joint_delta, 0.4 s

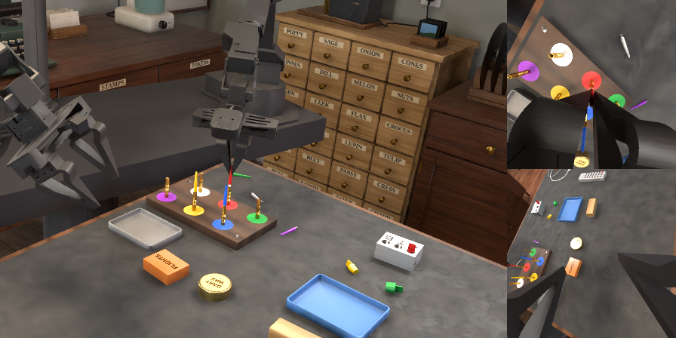R joints 20 9 98 29 40 147, 514 -234 201, 42 49 -77, 62 -77 -15, 66. L joints 48 30 78 0 72 -3, 386 106 94, 0 -1 -100, 78 63 0, 4. Camera 1185 -601 597, -65 63 -42, 65 75 10

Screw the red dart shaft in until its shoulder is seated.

L500500500500500010496
